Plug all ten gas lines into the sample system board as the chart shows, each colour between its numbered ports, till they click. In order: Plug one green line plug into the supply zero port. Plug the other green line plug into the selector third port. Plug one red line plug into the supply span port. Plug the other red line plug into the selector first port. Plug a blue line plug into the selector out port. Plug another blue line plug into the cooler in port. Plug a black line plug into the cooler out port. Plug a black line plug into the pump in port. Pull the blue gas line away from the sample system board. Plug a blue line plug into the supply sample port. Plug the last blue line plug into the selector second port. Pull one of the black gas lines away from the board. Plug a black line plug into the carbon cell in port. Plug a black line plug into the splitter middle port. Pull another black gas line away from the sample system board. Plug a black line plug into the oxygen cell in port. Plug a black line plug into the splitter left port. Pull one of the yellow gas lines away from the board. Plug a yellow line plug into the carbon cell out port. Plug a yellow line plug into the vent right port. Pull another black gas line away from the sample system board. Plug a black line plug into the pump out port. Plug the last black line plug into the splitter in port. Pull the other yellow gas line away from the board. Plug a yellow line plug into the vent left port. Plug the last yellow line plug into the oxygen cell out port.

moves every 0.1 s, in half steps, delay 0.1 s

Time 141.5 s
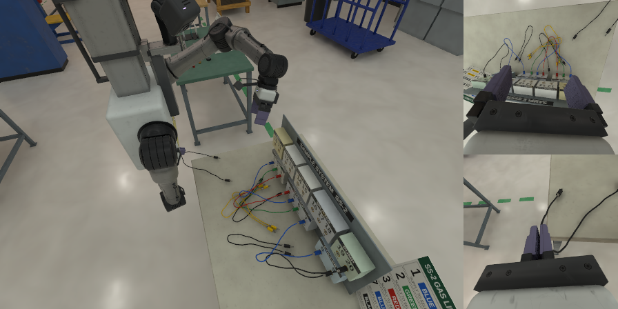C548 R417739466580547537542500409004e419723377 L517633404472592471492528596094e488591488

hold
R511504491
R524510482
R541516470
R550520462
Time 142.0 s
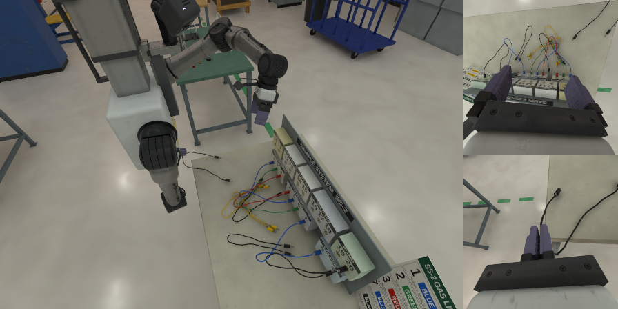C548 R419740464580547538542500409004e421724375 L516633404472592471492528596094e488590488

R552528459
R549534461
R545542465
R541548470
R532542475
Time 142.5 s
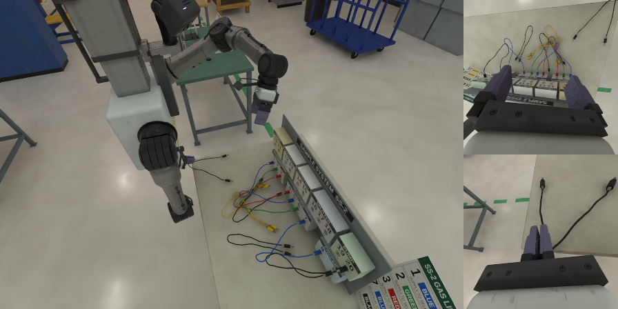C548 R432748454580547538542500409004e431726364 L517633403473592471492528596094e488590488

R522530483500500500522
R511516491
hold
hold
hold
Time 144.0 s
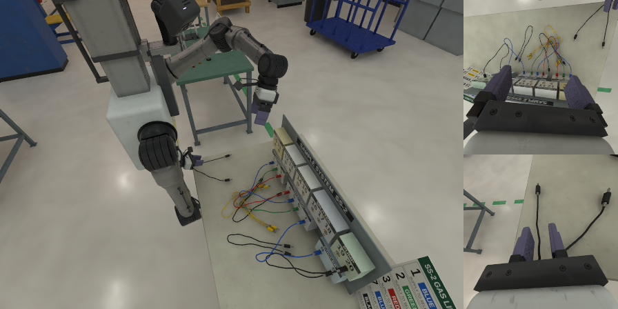C548 R445746454579547538543500410029e440725361 L516633403472592471492528596094e488590488

R599504552500496500500
R595510550500496500500
R585516544500496500500e554488529
R556522530
R527528515
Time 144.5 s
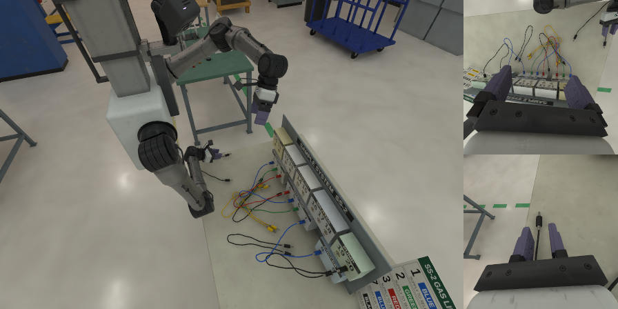C548 R470748467578547541546500411029e455723369 L517633403473592471492528596094e488590488

R506522503
hold
hold
hold
R508508507500508500500
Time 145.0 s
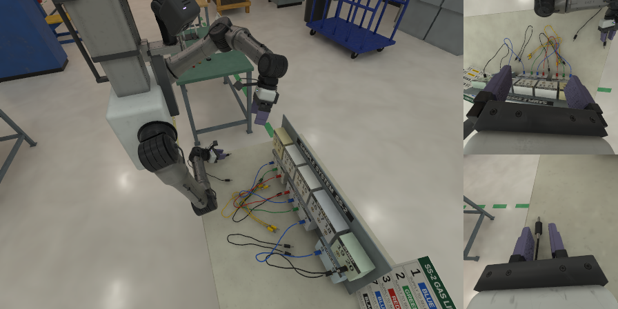C548 R474752469578547541547500412029e457723371 L517633403473592471492528596094e488590488

R515514514500514500500
R519518521500514500500
R519518521500512500500
R512514514
R506508506
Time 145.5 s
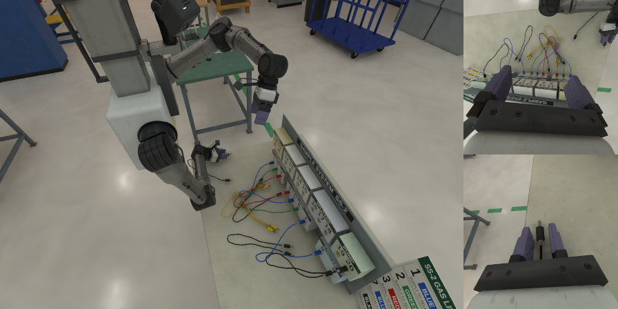C548 R477756472582547534538500408029e455723377 L517633403472592471492528596094e488590488

R500504500
hold
R500500500500500500471
R500500500
hold
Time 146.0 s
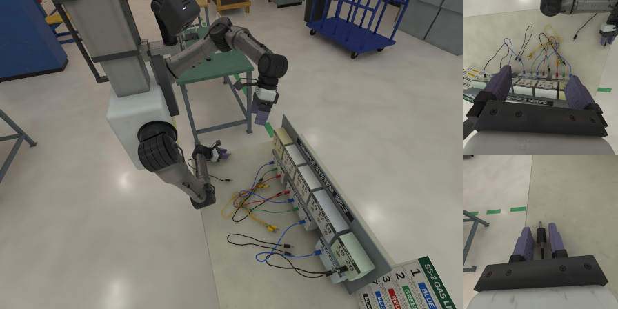C548 R478757473582547533537500407029e454722378 L517633403472592471492528596094e488590488

hold
hold
hold
hold
hold
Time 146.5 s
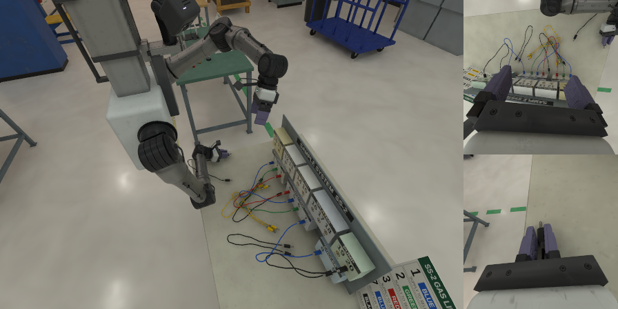C548 R478757473582547533537500407015e454722378 L517633403472592471492528596094e488590488

R499498498
R499484494
R500470484
R509462456500502500500
R519460425
R528462404499504498500
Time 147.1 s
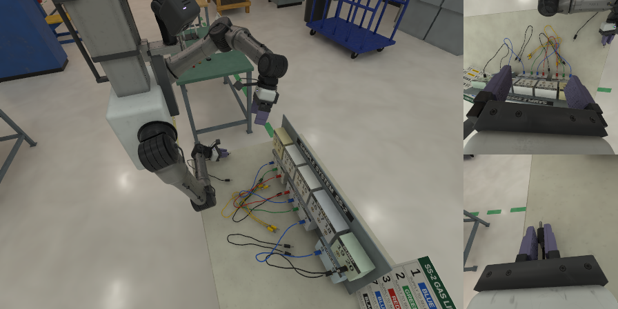C548 R478752469582547533537500407015e456723373 L517633404472592471492528596094e488590488

R532464394
R532464394500504500500e532484399
R534466393
R535466395499504498500
R535466395
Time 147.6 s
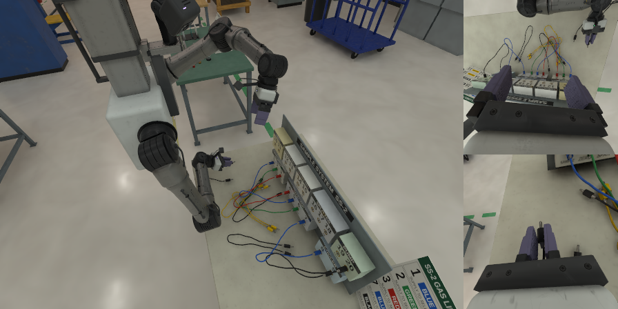C548 R486742442582548531535500406015e462720347 L517633403473592471492528596094e488590488

R532466394500504500500
R532464394
R533464396502504499500
R531466397e519434400
R532466394499504498500e517422401
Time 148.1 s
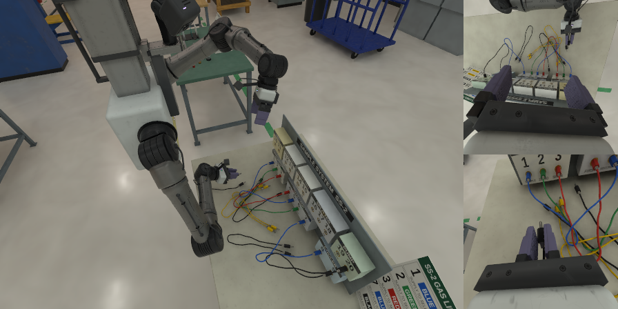C548 R494732414583547528532500405015e466708320 L517633403473592471492528596094e488590488

R535464395
R540462401500504500500
R548460415
R567456448500502500500
R583454485500502500500
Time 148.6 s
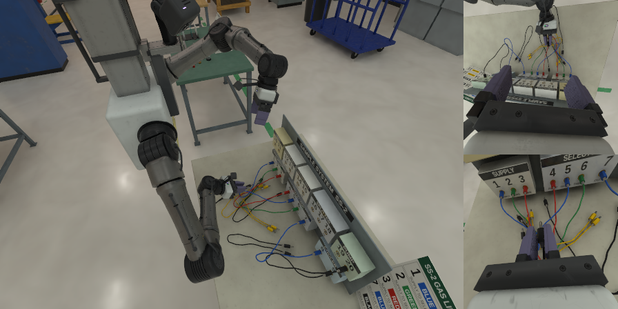C548 R503723387584547526530500404015e469685295 L516633403472592471492528596094e488590488

R590456516500504500500
R588460533
R584464539499502498500
R584464539499502498500
R584464539500502500500
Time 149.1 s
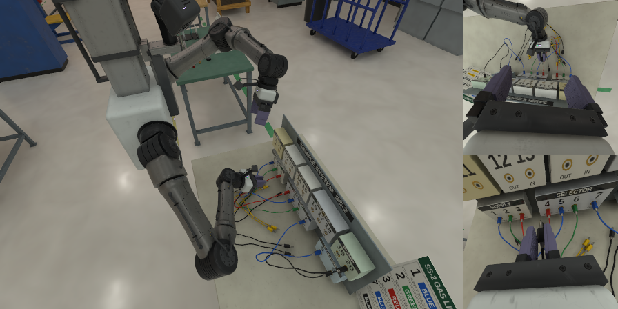C548 R526712390585547524527500404015e480680298 L517633403472592471492528596094e488590488

R581470537500502500500
R564484528
R544500516e524496518
R522504506
R507502501
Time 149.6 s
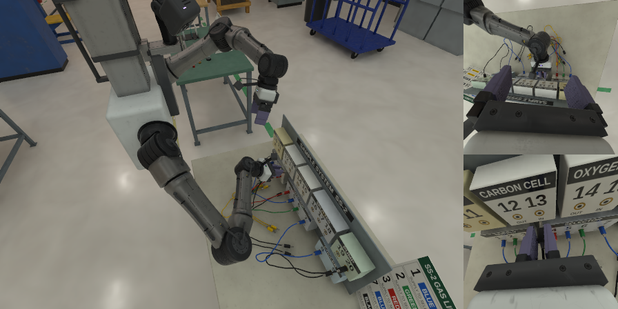C548 R544706398585547523526500403015e491680307 L517633404473592471492528596094e488590488

hold
hold
hold
hold
R515500505
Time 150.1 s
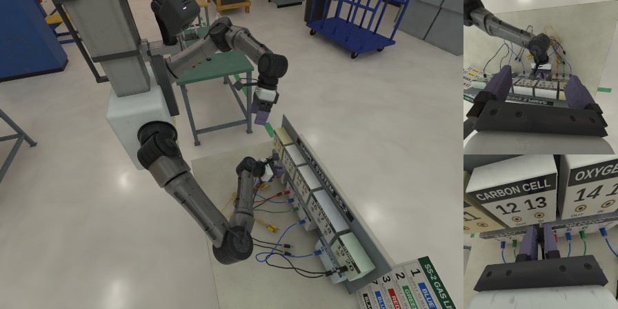C548 R545706398585547523526500403015e491680307 L517633403472592471492528596094e488590488

R529502511
R534500511
R526498508501500502500
R521496504
R526494506
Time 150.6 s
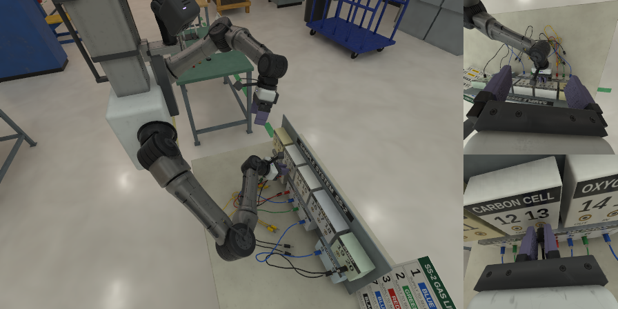C548 R551706400585548523526500403015e494680309 L516633403472592471492528596094e488590488

R526492506
R529492507
R529490507
R524492505
R518494504
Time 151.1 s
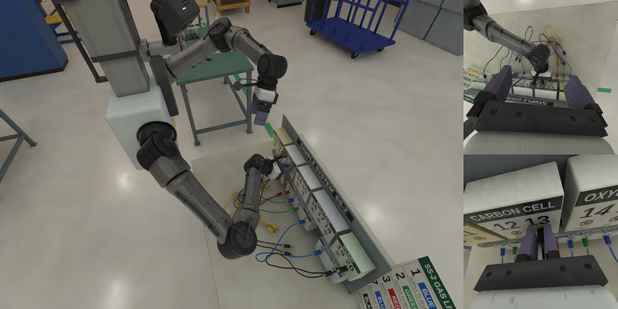C548 R553706400584550523526500404015e495679311 L516633403472591471492528596094e488590488

R510496501
R508496502
hold
hold
R504498500502500496510
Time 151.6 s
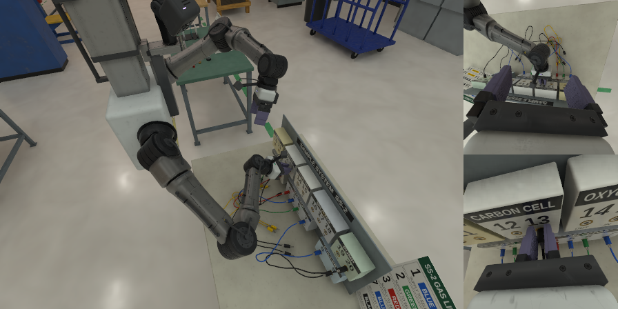C548 R553706400584549523526500403015e495680310 L516633403472592471492528596094e488590488

R500500500501500497507
R500500500501500497500
hold
R497500499
R497498499500500500505
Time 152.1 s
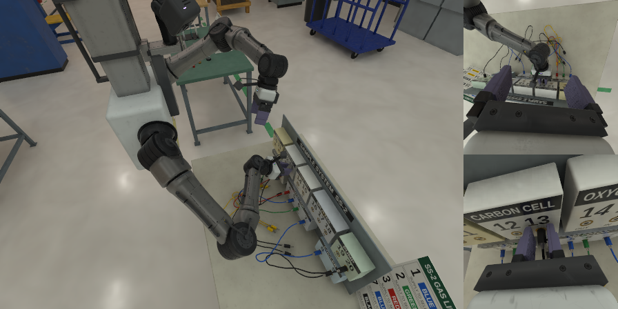C548 R553706400585547523526500403021e494680310 L517633404472592471492528596094e488590488

R492486498
R485474497
R465472499499496498500
R445480504500490500500
R422500512500484500500
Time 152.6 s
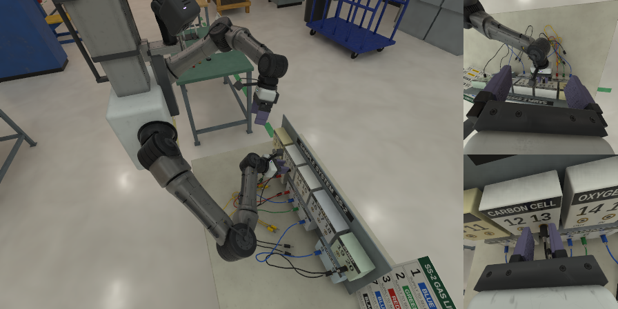C548 R547701400585547525528500404028e494679309 L517633404473592471492528596094e488590488

R411522521500480500500
R408546525500478500500
R414562523500476500500
R424574520500476500500
R431582516500478500500
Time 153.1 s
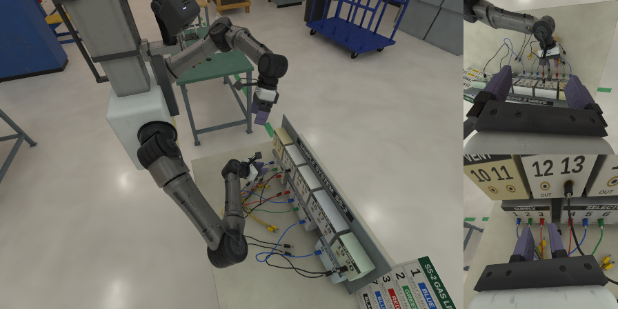C548 R525711406578547541546500411028e487683306 L517633404472592471492528596094e488590488

R435588516500478500500
R440590516501476502500
R442590515501476502500
R446590515500478500500
R453590515500482500500
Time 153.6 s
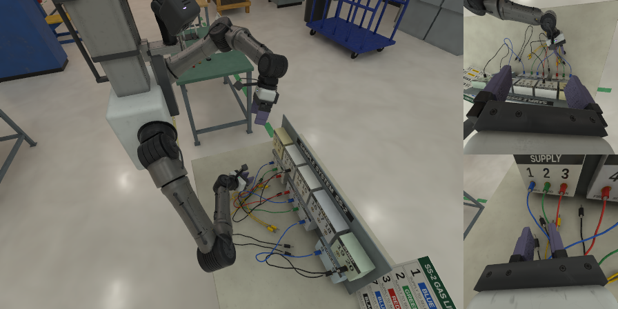C548 R509735410568547556563500423028e477691305 L517633403472592471492528596094e488590488

R466584513500484500500
R482566508
R497542506
R502520503
hold
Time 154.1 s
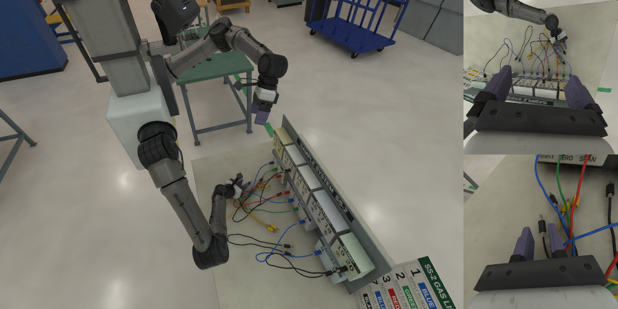C548 R503752413563547562570500429028e472698309 L517633404472592471492528596094e488590488

hold
hold
hold
hold
hold
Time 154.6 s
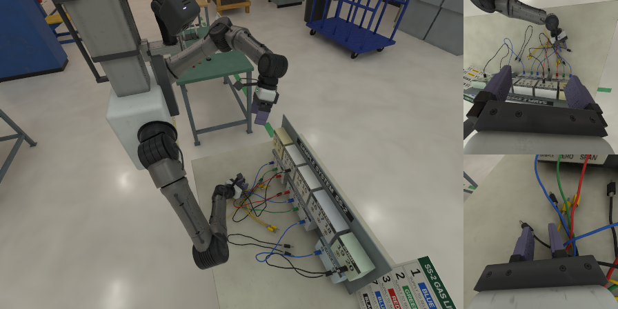C548 R503752413563547562570500429028e472698309 L517633403472592471492528596094e488590488

hold
hold
hold
hold
hold
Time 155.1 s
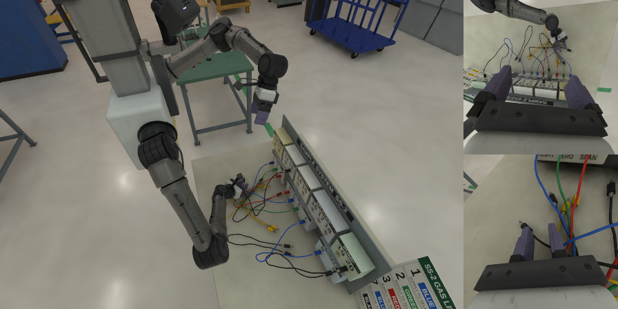C548 R503752413563547562570500429028e472698309 L517633403472592471492528596094e488590488

hold
hold
hold
hold
hold
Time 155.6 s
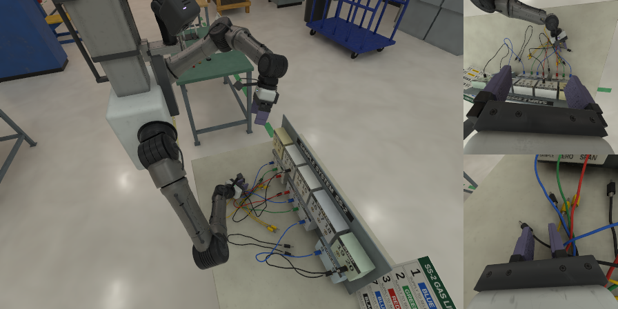C548 R503752413563547562570500429028e472698309 L517633403472592471492528596094e488590488

hold
hold
R500488500
R501476502500498500500
R501474502500492500500
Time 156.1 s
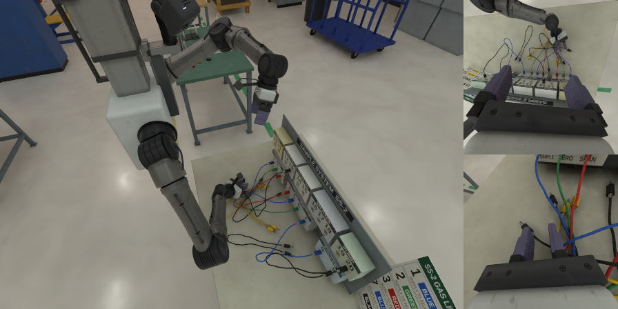C548 R503751413563547562570500429028e472698309 L516633404472592471492528596094e488590488

R499482503500484500500
R497488502500474500500
R495492503500466500500
R494496506500464500500
R493498508500464500500
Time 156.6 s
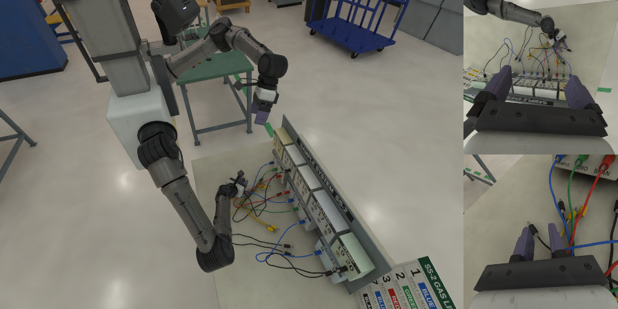C548 R502747414549547574584500445028e476692306 L517633403473592471492528596094e488590488

R493500508501462502500
R495504507500464500500
R495510507500472500500
R494514510500480500500
R497522511
